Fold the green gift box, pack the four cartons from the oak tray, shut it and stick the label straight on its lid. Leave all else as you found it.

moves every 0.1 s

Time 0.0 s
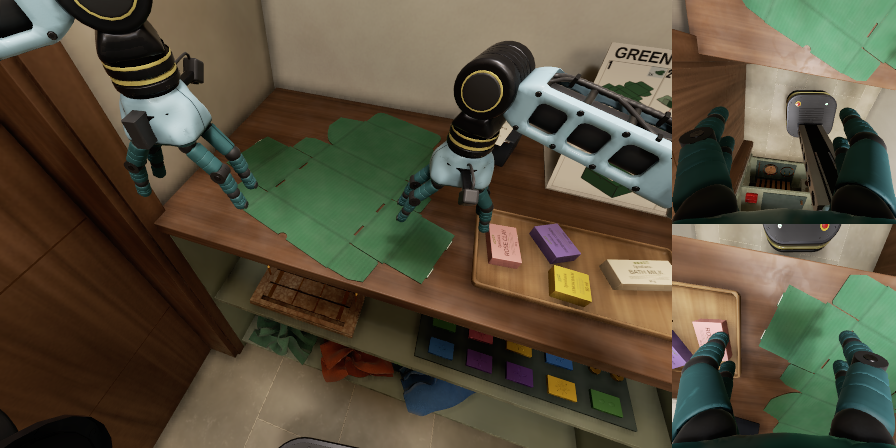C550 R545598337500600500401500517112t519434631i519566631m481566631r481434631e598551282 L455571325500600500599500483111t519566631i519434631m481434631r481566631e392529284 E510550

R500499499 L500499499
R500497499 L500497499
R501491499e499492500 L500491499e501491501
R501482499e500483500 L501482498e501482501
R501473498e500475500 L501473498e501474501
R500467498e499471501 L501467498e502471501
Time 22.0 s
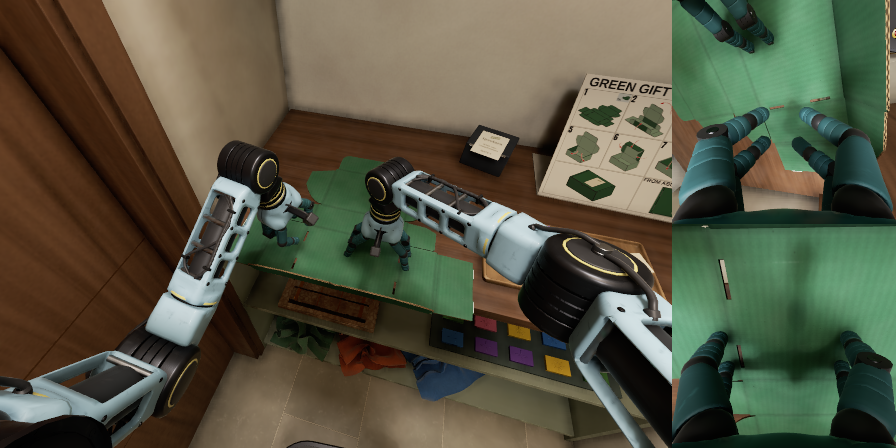C550 R525649352500600500404500527112t519433631i519566630m481567631r481433631e565575291 L477629357520594526446533422030t519523631i519477631m481477631r481519630e439611281 E510550

Rm500497502r500504502 L469516561504518497500
L476518564504517497500
L481520564504516497500
L485524562504514498500
Rt499504502i500496502 L488527556504513498500
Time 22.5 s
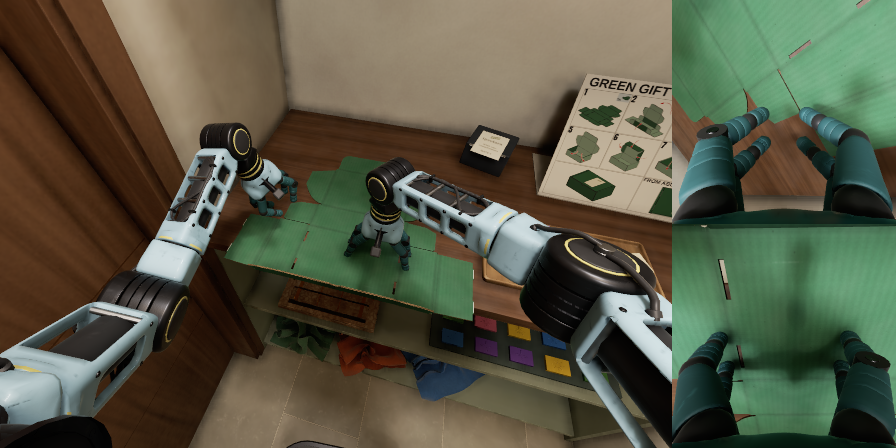C550 R525648352500600501404500527112t519434630i519566631m481566631r481433631e566575291 L467637384530592524430538440030t519523631i519477631m481477631r481523631e437598297 E510550

L492527539503509499500
Ri500495502 L497524521
Rm500497501r500505502 L500517507
Rt500505502
hold
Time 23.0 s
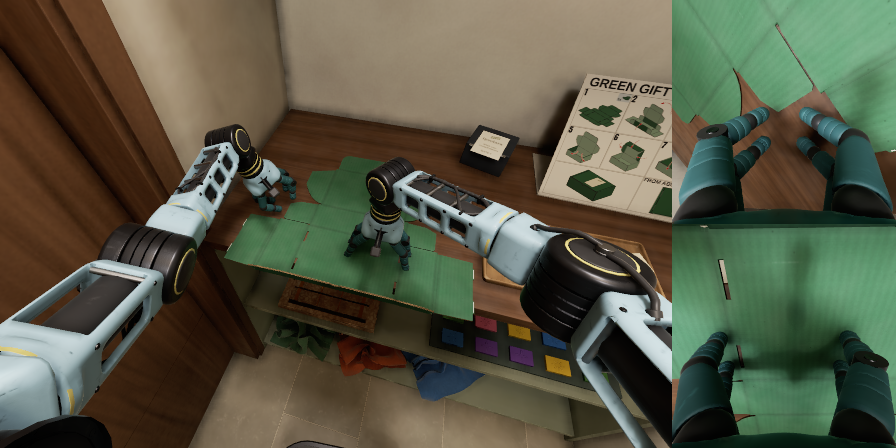C550 R525648352500600500404500527112t518433631i519566631m481566631r481433631e566575291 L465645393533591523426541446030t519523631i519477631m481477631r481523631e441587305 E510550

L500501501
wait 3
Rt499506503r500506502
L501502501
L501502502
Rt499506502 L501502502
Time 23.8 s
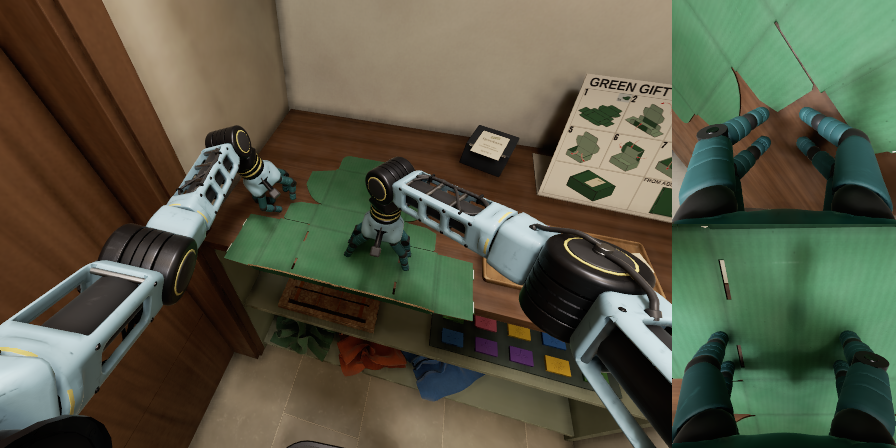C550 R525648352500600500404500527112t519434632i519566631m481566631r481434631e565575291 L465646394533591524426541446030t519523631i519477631m481477631r481523631e441587305 E510550

hold
hold
L501501501
Rm500496501 L504503501500501500500
L507505501
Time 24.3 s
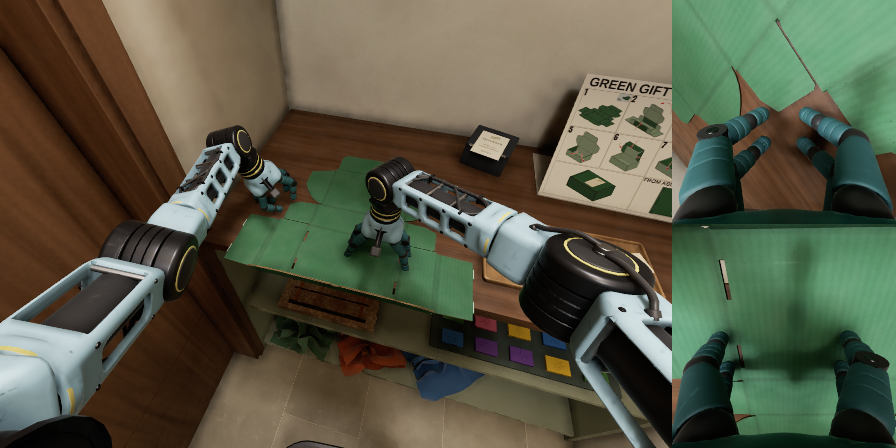C550 R525648352500600500404500527112t518434631i519566631m481566631r481434631e565575291 L466646394533591524426541447030t519523631i519477631m481477631r481523631e441586306 E510550

L508505501
L509505500
L509505499t500501501
L509504498r500502501
Rt500506501i500494502 L507498498
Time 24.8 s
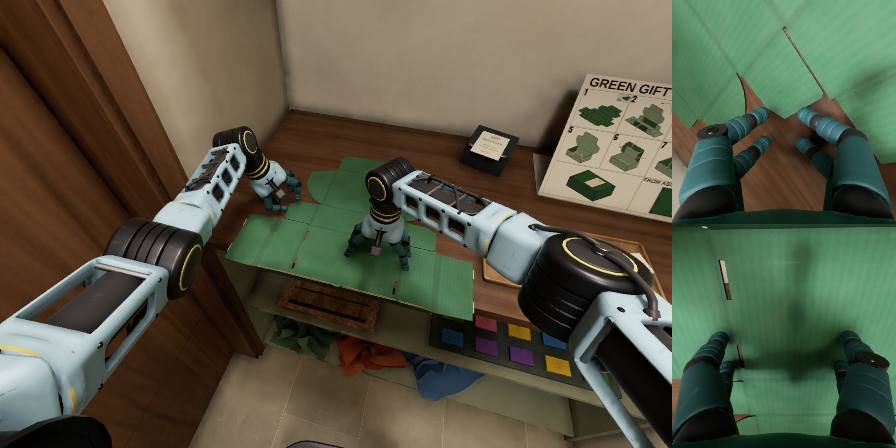C550 R525648352500600500404500527112t518434631i519567631m481566631r481434631e565575291 L469646394533592524425540447028t519521631i519477631m481477631r481522630e443585306 E510550

Rm500496502 L505492499t500503501
Rr500506502 L505487499t500502501r500502501
L506483498r500501500
Ri500494503 L508482498r500499500
Rt499506503 L510483497t501498500r500499500
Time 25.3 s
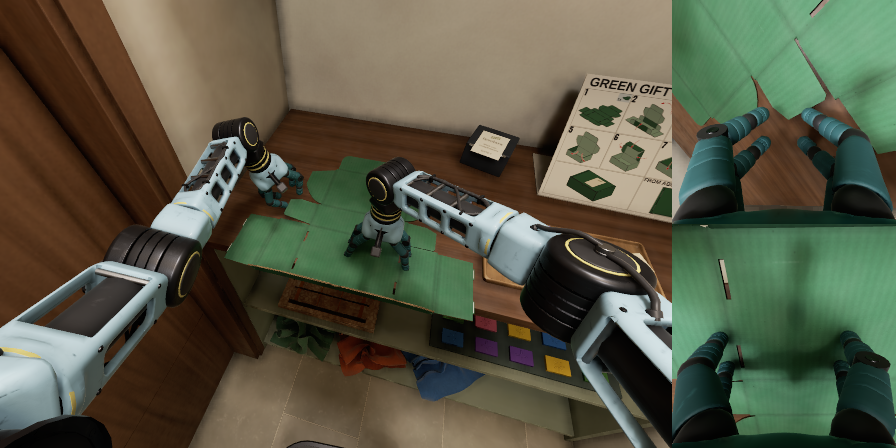C550 R525648352500600500404500527112t519434630i519567631m481566631r481434631e566575290 L470640393533591524425540447033t518526632i519477631m481477631r481523631e442587305 E510550

L512484497t501497499
L515485496500501500500t501496499
Rm500496502 L521484494503504501500t502495499
Rr500507503 L527484491506508503500t502495499
Ri500494502 L530488489509512504500
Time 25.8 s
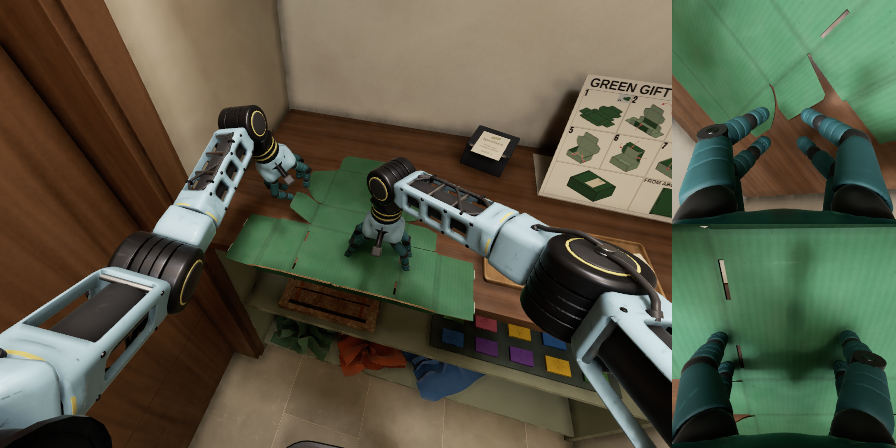C550 R525648352500600500404500527112t518434631i519566631m481566631r481433631e566575291 L476631391531591526421540454031t518524631i519477631m481477631r481523631e443589304 E510550

L530495489510515505500t502495499
L528501489511516504500
L527506490511516504500t502499501
R501512499 L528510491510516506500t501503503
Rt500506502 L529514492509516508500t501508504
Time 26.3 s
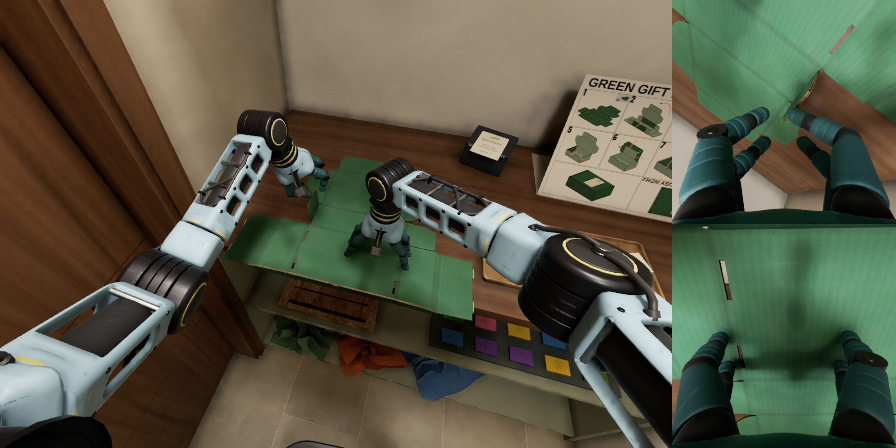C550 R525648353500600501404500527112t518434631i519566631m481566631r481434631e565575291 L486628387531590532411539477018t520511627i519477631m481477631r481523631e443595300 E510550

L530518492507516509500t501513505
L530521492506515508500t500518506
Ri500493502 L529525492504514505500t500523507
L526529492502513503500t500526507
Rt500504502m500494502 L522533493500513501500t500529507
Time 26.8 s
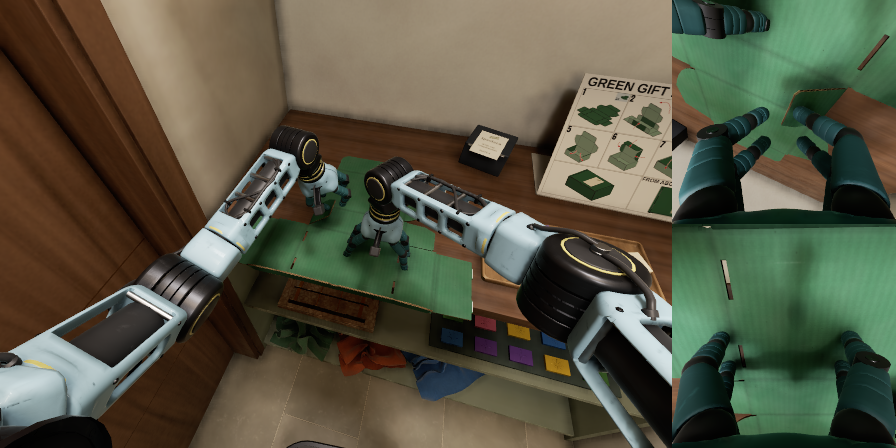C550 R524648353501600500404501527112t519435631i519567630m481567631r481435632e564575291 L499636383529590532405531501031t520525632i519477631m481477631r481523631e447596299 E510550

Ri500492503r500505502 L520532495499512500500t499519503
Ri500492503 L514521495499508500500
Rr500506502 L507510498499505500500t498500500
L494496499499504502500t499495500
L485484500499506505500t500492500
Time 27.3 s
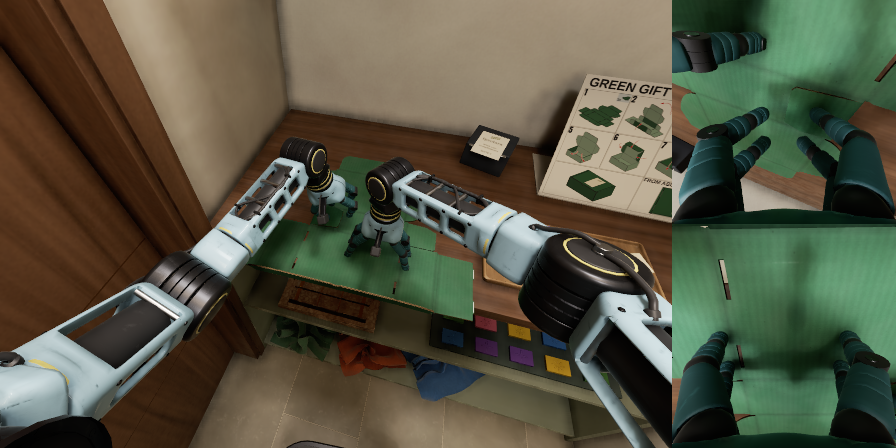C550 R525648352500600500404500527112t519434631i519566631m481566631r481434631e565575291 L502641381531591527405529511040t518533633i519477631m481477631r481523631e450596299 E510550

Rm500495501 L476478502498508509500t500491499
L473480502495510513500t500493499
L473489503492510516500t500494499
L476496503491509517500
Rm500495502 L478500503490508518500
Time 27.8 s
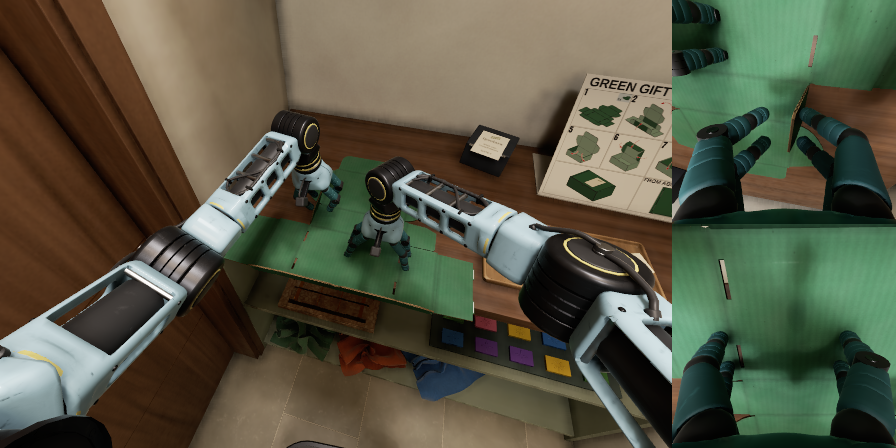C550 R525648352500600500404500527112t519434631i519566631m481566630r481434631e565575290 L492635381517597518403513522030t518524632i519477631m481477631r481523631e449589304 E510550

Rt500506501 L480501503491507517500
Rr500507502 L485501502493504513500
hold
L497500501
Ri500492503m500495503
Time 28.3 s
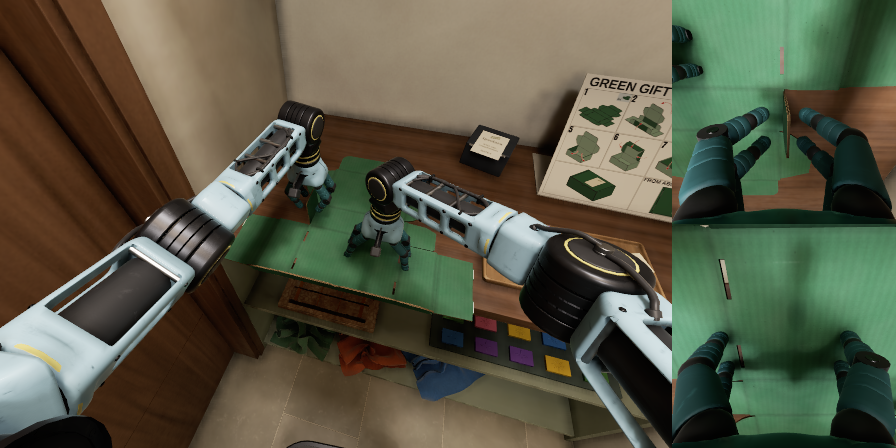C550 R525648352500600500404500527112t519434630i519566631m481566630r481434631e565575290 L486635382502600508404500527030t518523632i519477631m481477631r481523631e454580308 E510550

hold
Rt499505503
Lt501494500i500505500m500505500r500494500
hold
Rm500494502 Lt500494500m500505500r500494500
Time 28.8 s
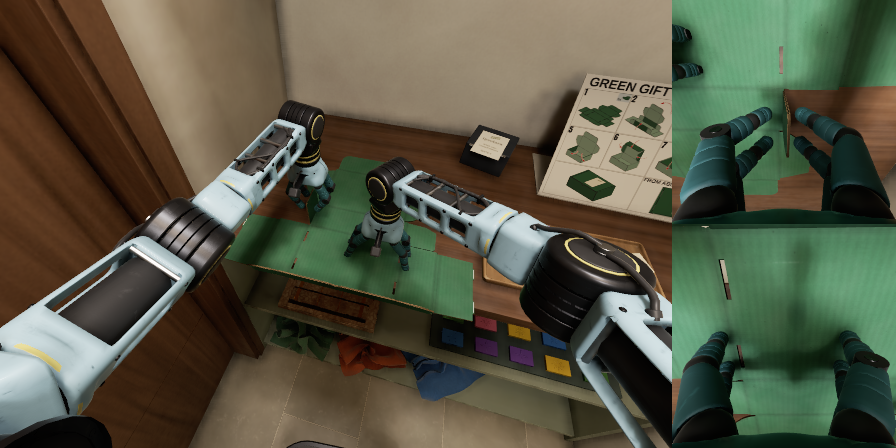C550 R525648352500600500404500527112t519434631i519566631m481566631r481434631e565575291 L486635382502600508404500527023t519519632i519480631m481480631r481519631e454580308 E510550

Ri500492503r500507503 Lt500494500i500505500m500505500r500494500
Lt500494500i500505500m500505500r500494500
Lt500494500i500505500m500505500r500494500
Rr500507503 Lt500494499i500505500m500505500r500494499
Lt500494499i500505500m500505500r500494499
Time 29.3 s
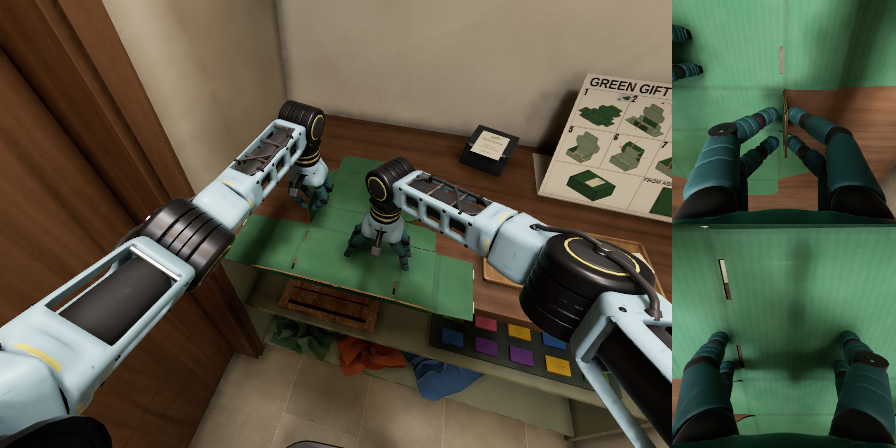C550 R525648352500600500404500527112t519434631i519566631m481566631r481434631e565575291 L486635382502600508404500527006t519510631i519487631m481487631r481510631e454580308 E510550

Lt500494500i500505500m500505500r500495500
Lt500495500i500505500m500505500r500495500
Lt500499500i500505500m500505500r500496500
Lt500495497i500507497m500507497r500494497
Lt500486492i500520489m500521489r500481489
Rt500506501 Lt500477486i500531479m500531479r500469478
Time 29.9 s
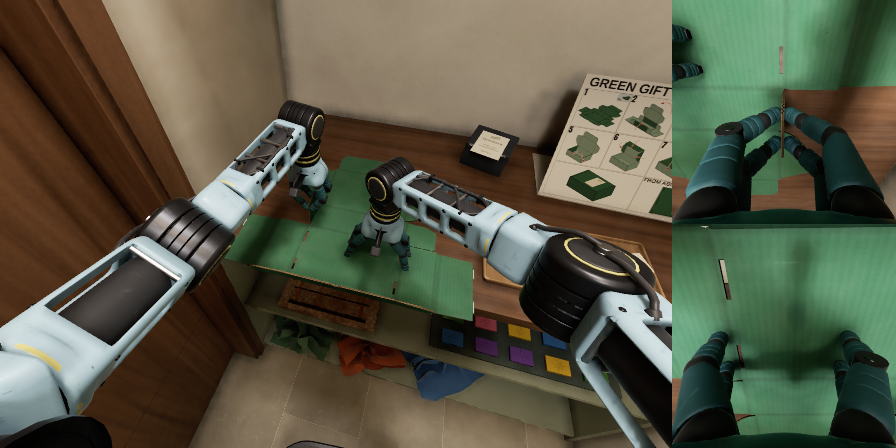C550 R525648352500600500404500527112t519434631i519566631m481566631r481434631e565575291 L486635382502600508404500527000t519506631i519492631m481492631r481506631e454580308 E510550

Lt500476485i500533476m500533476r500467476
L500500501r500468476
hold
Rm500495501 Li500532477
Rt499505502
hold
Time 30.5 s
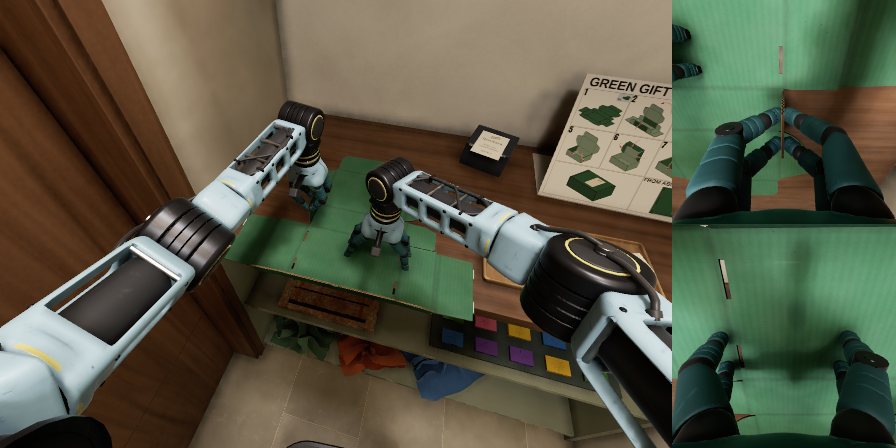C550 R525648352500600500404500527112t519434630i519566631m481566631r481434631e566575291 L486636382502600508404500527000t519505630i519492630m481492631r481505630e454580308 E510550

Rt499505503r500508502
Rm500495502
L500499499504500499500
L498498495510500497500
L497497490515500496500
L496497487519500494500
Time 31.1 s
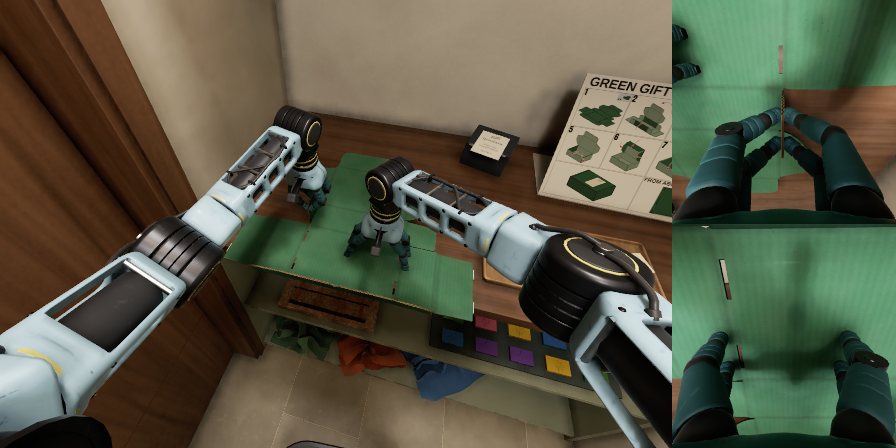C550 R524648352500600500404500527112t518434631i519566631m481566631r481434631e565575290 L485635381504599515404500527000t519505630i519492630m481492631r481505630e447588304 E510550

Rm500495503 L496498486520500494500e465541469
Rt500506502r500507503 L496499486520500494500
L496500486519500495500
Rm500494502 L496501486519500494500
L496502486520500494500
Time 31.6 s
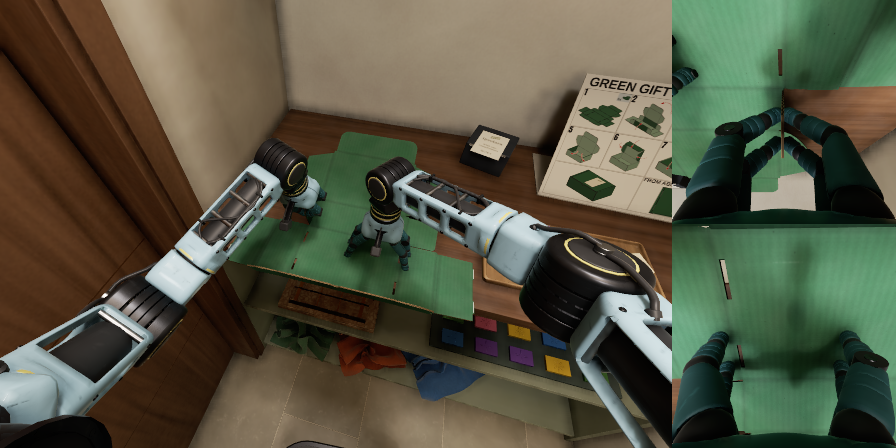C550 R525648352500600500404500527112t519434631i519566631m481566631r481434631e565575290 L484634376511590542404500527000t519505630i519492630m481492631r481505630e433603291 E510550

L496503486520501494500
L497504486520501495500
L497506487519500495500
L498505489516500496500
L499504493510500497500t500478486
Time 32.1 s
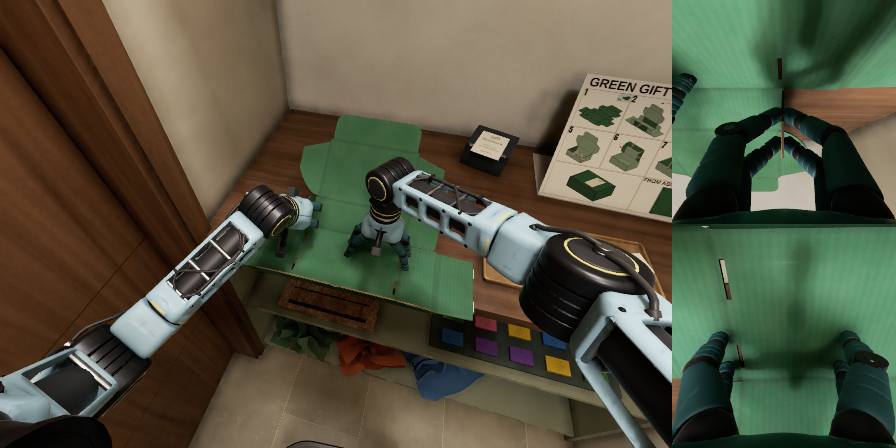C550 R525648352500600500404500527112t519434631i519566631m481566631r481434631e565575291 L483635371519571568404500527000t519505630i519492630m481492631r481505630e423610277 E510550

Rt500506501
hold
hold
L500502500
Rt499505502 Lt500479489m500516491r500486492
Rr500508503 Lm500494499r500508501
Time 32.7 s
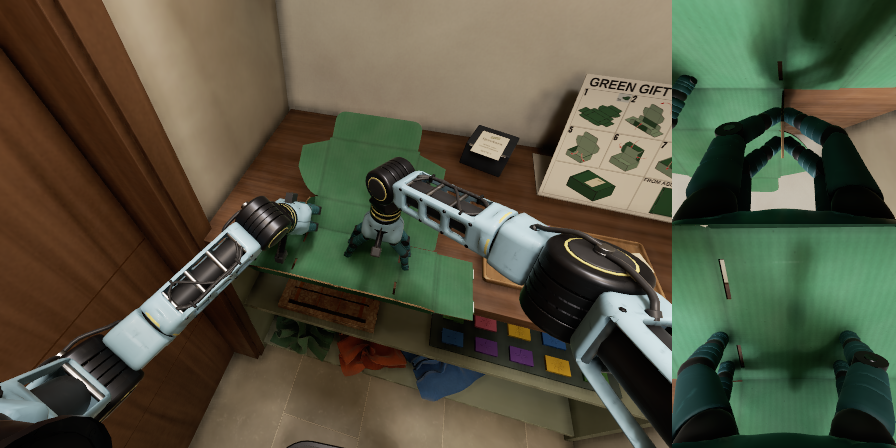C550 R525649352500600500404500526112t519434630i519566631m481566631r481434631e566575291 L482635370520568570404500527000t519505630i519492630m481492631r481506630e422610275 E510550

Lr500507500
Rt500505503 Lt500479488m500494499r500507500
Lm500494500r500507501
Lm500498501r500503501
Lm500500501r500500501
hold
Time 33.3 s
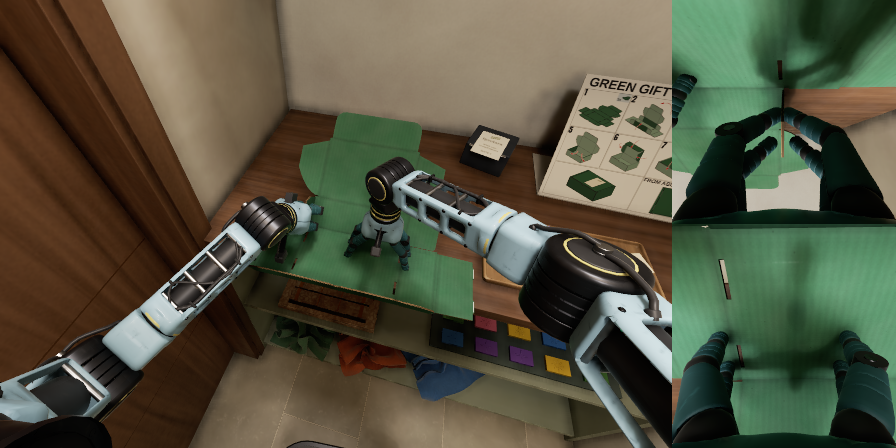C550 R525648352500600500404500526112t519434631i519566631m481566631r481434631e565575291 L482635370520568571404500527000t518505631i519492630m481485630r481514631e422610275 E510550

hold
hold
Rt500513500i500486500m500487500r500514500 L500506499492500503500
Ri500487500r500513500 L500509499485500505500
Rt500512500 L501512497480498507500
Rt500515501i500484501m500484501r500515501 L502515496479496508500
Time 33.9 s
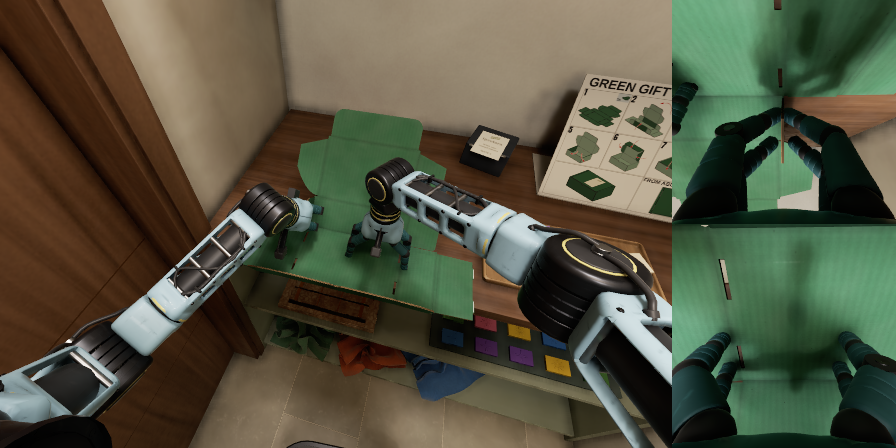C550 R525649352500600500404500526111t519437629i519564629m481564629r481437629e565575291 L482636369516578560403499526000t518505631i519492630m481486631r481513632e424609279 E510550

Rt500517502i500482502m500482502r500517502 L504517494482492509500
R501509498t500518502i500482502m500482502r500517502 L505519493485488508500
R502501496t500517502i500482502m500482502r500517502 L506520493488483507500
R506492492500500501500t500517502i500482502m500482502r500517502 L507520495490480505500
R515483485504497504500t500515501i500483502m500484502r500515501 L507518496491479502500
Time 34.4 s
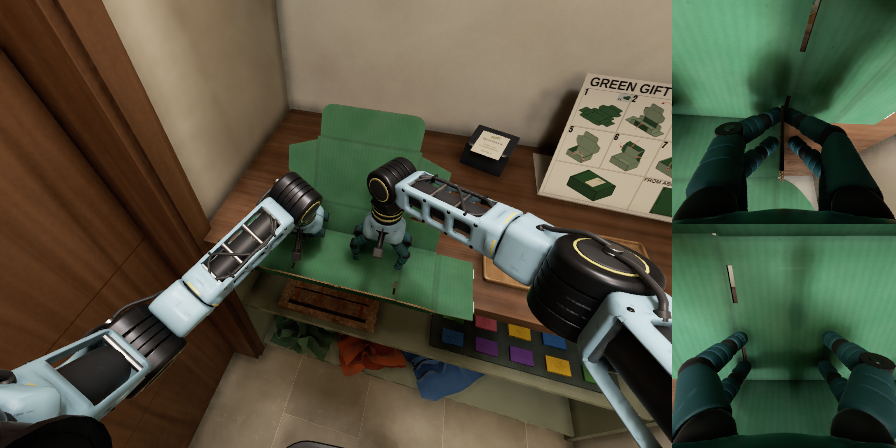C550 R526647350500600500403500526072t518457631i519545631m481545631r481456631e568575290 L484642366498589545400494506000t518505631i519492630m481486631r481513632e434608285 E510550

R525476480507493507500t500498500i500486501m500486501r500513500 L507516497492479500500
R532478476510490510500i500488500m500488500r500512500e575493476 L507514497493479497500
R535485476511487512500i500488500m500488500r500512500e570495469 L506512498494480496500
R535492478512486512500i500488500m500488500r500512500e562497465 L504512498495486496500
R534495481512485512500t500508500i500493499m500493499r500507499 L501512498
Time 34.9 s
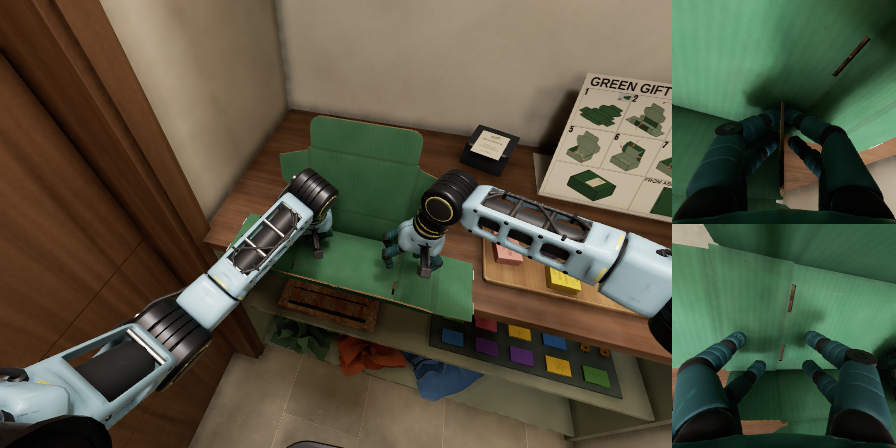C550 R538640342485598515402483509059t518453631i519527631m481527631r481473631e596573280 L486646365491593536402498480000t518505631i519493630m481486631r481513632e443607286 E510550

R532496485512485511500t500521499i500480494m500480494r500520494 L501514498
R531497490512484510500t500510500i500497500m500497500r500503500 L501516498
R529498495511483509500t500512500 L501517498
R527499499511482508500t500504500i500500501m500499501r500500501
R526499502511482507500t500514497i500483494m500482494r500517494
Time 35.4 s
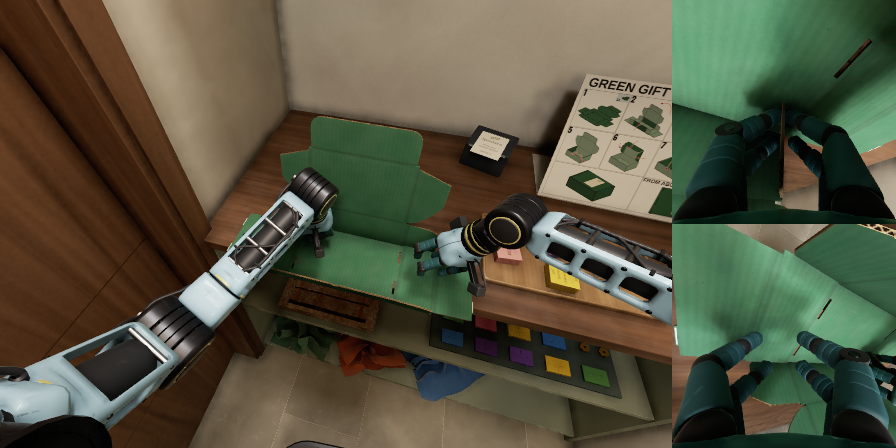C550 R550639339466591525406470481033t518471631i519520630m481520630r481480630e612573266 L486646366491593536402499479000t517505630i519493630m481486631r481513632e444607288 E510550

R525500504512482507500t500505501i500502501m500502501r500498501
R525500506512482507500t500504501
R524501509512483506500i500511503
R522503515512483506500m500506501
R519506521512483506500
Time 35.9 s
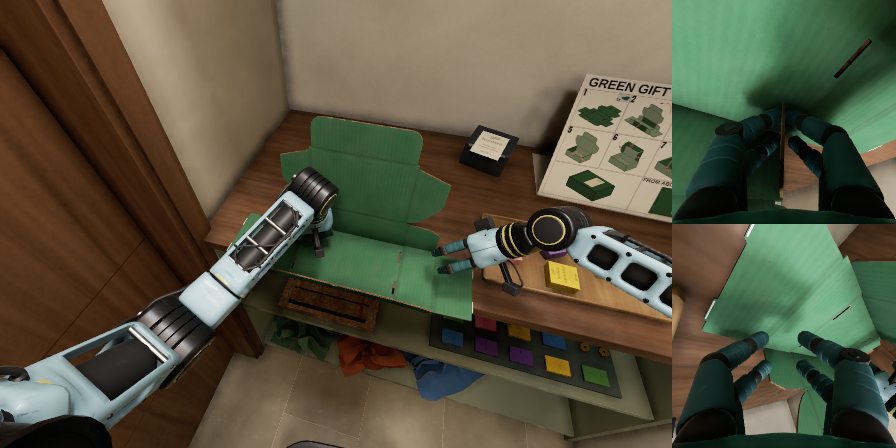C550 R560639343451582529418468452030t518477631i519522631m481522631r481478631e616574259 L486646366491593536402499479000t517506630i519493630m481486631r481513632e444607288 E510550

R514507523510486505500r500499500
R508507521507491503500
R503505514504495501500
hold
hold
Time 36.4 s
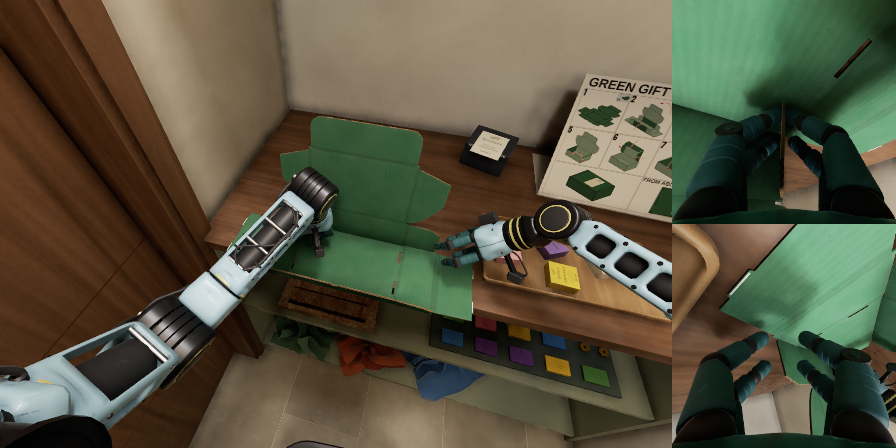C550 R563641349444577530426469441030t518477631i519523631m481523631r481477631e613578262 L486646366491593536402498479000t517506630i519493630m481486631r481513632e444607288 E510550

hold
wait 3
R500501503
hold
R500501503
R500501502
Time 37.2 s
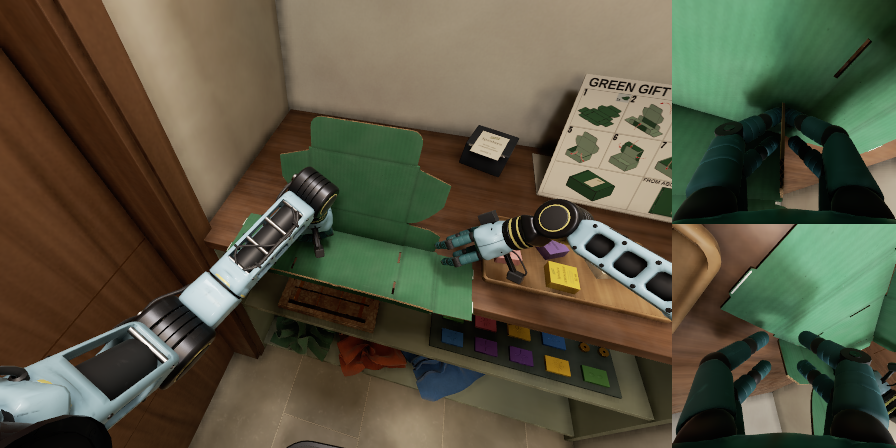C550 R563641349444578530425469441030t518477631i519523631m481523631r481477631e612578262 L486646366491593536402498479000t517506630i519493630m481486631r481513632e444607288 E510550

hold
hold
R490501503
R481501505
R474501507e492500511
R473501505499502500500e493499511
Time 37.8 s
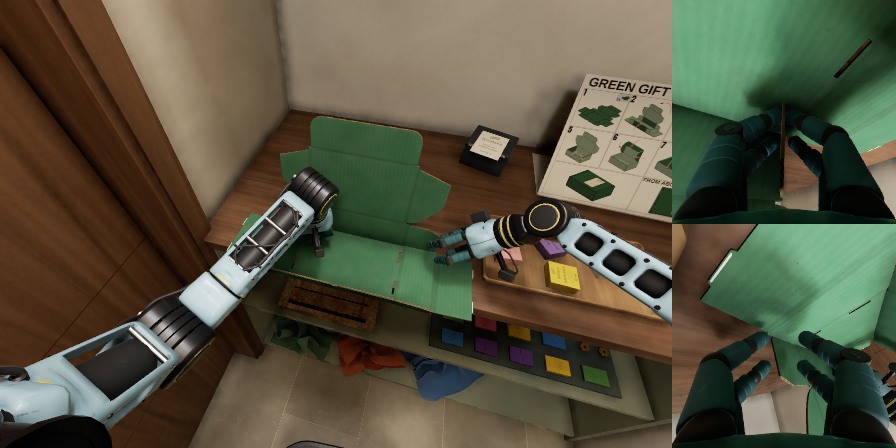C550 R558641351444577530426469441030t518477631i519523631m481523631r481477631e611579264 L486646366491593536402498479000t517506630i519493630m481486631r481513632e444607288 E510550

R476500495496507501500
R478498484493513502500
R479497477490517503500
R478497477489519503500
R476498482489519503500
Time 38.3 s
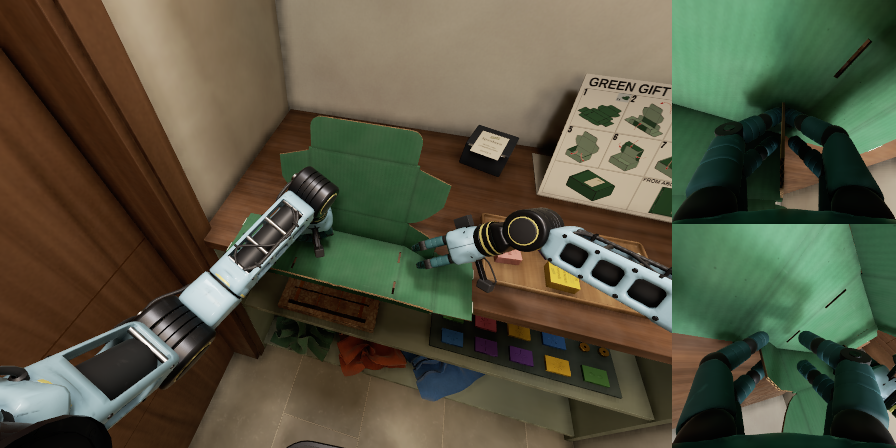C550 R549640345448579532417463458030t518477631i519523631m481523631r481476631e613576263 L486646366491593536402498479000t517506630i519493630m481486631r481513632e444607288 E510550

R475498487489520502500
R474499491489520501500
R473499495490521501500r500502499
R472498499490521500500
R471499503491521500500r500503499e484501519
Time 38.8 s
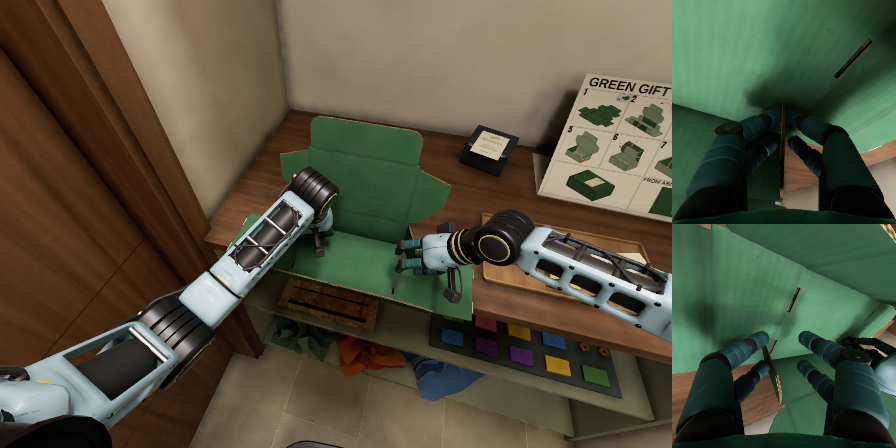C550 R539639341456583534410458487030t518477631i519523631m481523631r481476631e611576266 L486646366491593536402498479000t517506630i519493630m481486631r481513632e444607288 E510550

R468500508493521497500
R465501513496520495500
R464501520499518492500
R466502527501515490500r500502500
R473503533502510489500
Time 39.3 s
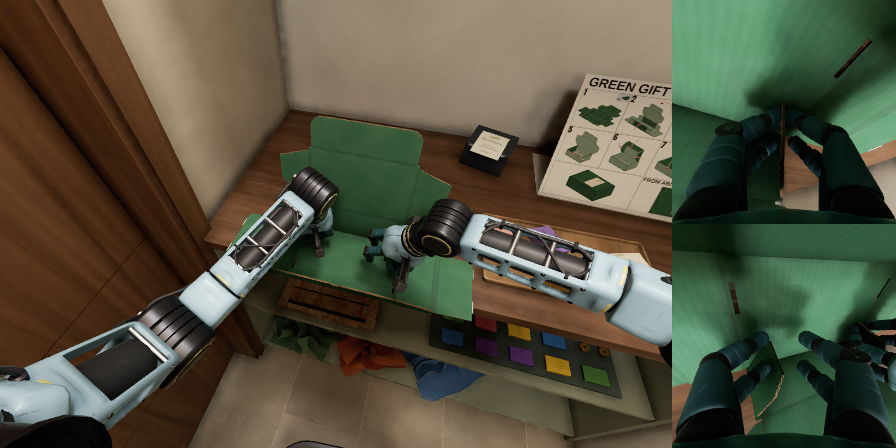C550 R525640346474588539408465518030t518477631i519523631m481523631r481477631e597578278 L486646366491593536402498479000t517506630i519493630m481486631r481513632e444607288 E510550

R480502536502505489500
R489501527502502492500r500502500
R497499512501500496500
R511493487499498504500
R522484467498498511500
